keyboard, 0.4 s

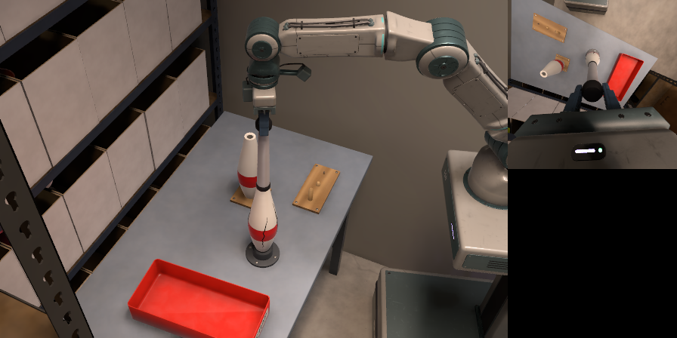R 17 827 970, 1 100 0, 4 0 -100, 37. Base. Camera 1325, 0 71 71, 100 1 0

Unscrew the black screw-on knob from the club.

> f4 w1 q17 x10
